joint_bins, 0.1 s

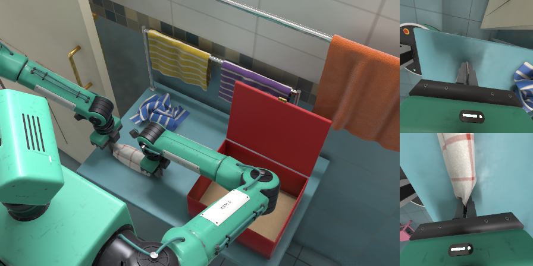R joints 66 12 -98 96 -115 80 -3, 466 52 28, 0 1 -100, 100 2 0, 5. L joints 84 49 -122 114 70 -60 -17, 459 250 29, -1 1 -100, 100 2 -1, 4. Torso joints 690. Base. Camera -87 -480 1328, 48 31 -82, 53 -85 -1

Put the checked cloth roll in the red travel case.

129 128 129 130 129 129 129 10 129 129 129 129 129 127 128 9 128 128 128 128
